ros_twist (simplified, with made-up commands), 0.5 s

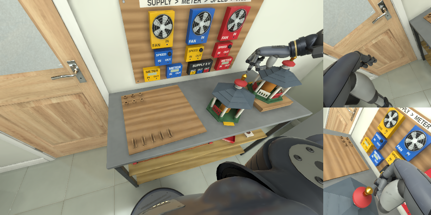R 401 -602 288, 19 21 -96, 83 49 27, 0, tips 21 44 81, 17 48 124, 6 44 75, -10 40 67, -23 38 60. L 420 340 313, 0 0 -100, -100 0 0, 96, tips 15 12 123, 21 -106 124, 4 -106 125, -13 -107 122, -28 -104 102. Base. Camera 120 -32 596, 60 -27 -76, -41 -91 0

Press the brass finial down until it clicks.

right_twist: {linear: {x: 0.000, y: -0.001, z: -0.020}, angular: {x: 0.03, y: -0.05, z: -0.02}}
right_gripper: {position: 0.000}
right_thumb: {thumb_x: 0.000, thumb_y: 0.000, thumb_z: 0.000}
right_index: {index_x: 0.000, index_y: 0.000, index_z: 0.000}
right_middle: {middle_x: 0.000, middle_y: 0.000, middle_z: 0.000}
right_ring: {ring_x: 0.000, ring_y: 0.000, ring_z: 0.000}
right_little: {little_x: 0.000, little_y: 0.000, little_z: 0.000}
left_twist: {linear: {x: 0.000, y: 0.000, z: 0.000}, angular: {x: 0.00, y: 0.00, z: 0.00}}
left_gripper: {position: 0.096}
left_thumb: {thumb_x: 0.000, thumb_y: 0.000, thumb_z: 0.000}
left_index: {index_x: 0.000, index_y: 0.000, index_z: 0.000}
left_middle: {middle_x: 0.000, middle_y: 0.000, middle_z: 0.000}
left_ring: {ring_x: 0.000, ring_y: 0.000, ring_z: 0.000}
left_little: {little_x: 0.000, little_y: 0.000, little_z: 0.000}
cmd_vel: {linear: {x: 0.000, y: 0.000}, angular: {z: 0.000}}
